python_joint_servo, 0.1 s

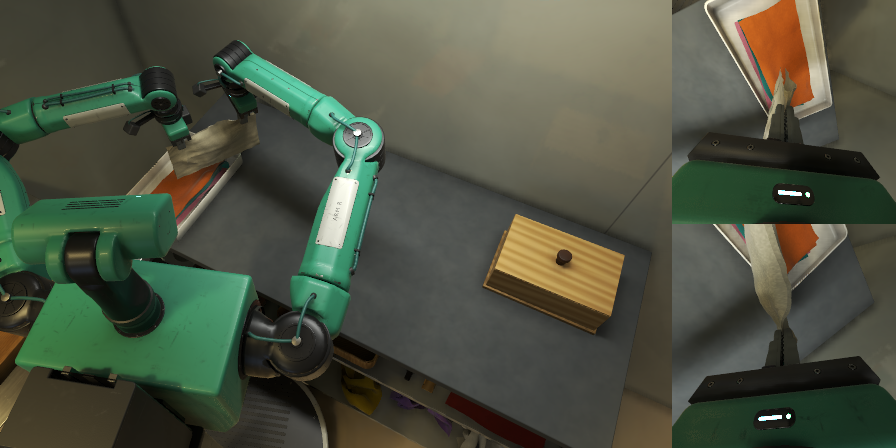R joints 103 10 -95 70 -81 82 -69, 693 37 194, 14 11 -98, 76 63 18, 2. L joints 102 38 -90 105 91 -96 16, 583 170 194, 14 10 -99, 76 63 17, 2. Torso joints 540. Base. Camera -203 -361 1132, 54 9 -84, 16 -99 -1
right.servo_j([1.791, 0.171, -1.651, 1.226, -1.421, 1.437, -1.209])
right.gripper.move(0.002)
left.servo_j([1.786, 0.666, -1.579, 1.836, 1.597, -1.683, 0.282])
left.gripper.move(0.002)
torso.move(0.540)
base.move(0.000, 0.000, 0.000)

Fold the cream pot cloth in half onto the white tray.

right.servo_j([1.781, 0.141, -1.635, 1.215, -1.424, 1.422, -1.284])
left.servo_j([1.794, 0.694, -1.582, 1.889, 1.599, -1.709, 0.391])
left.gripper.move(0.004)
